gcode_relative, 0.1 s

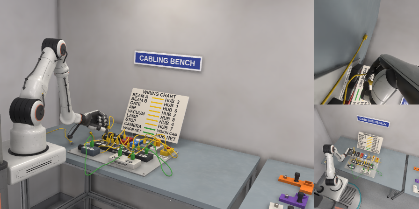R 661 12 71, 53 -76 -37, 83 56 2, 0, tips 24 50 154, 26 80 156, 9 64 90, -14 61 80, -31 59 72. Base. Camera -796 -1127 671, 85 48 -22, 50 -87 6

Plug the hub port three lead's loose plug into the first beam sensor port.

G91 G1 X-0.4 Y-1.0 Z-3.9 A0.2 B0.0 C1.0 S0.0
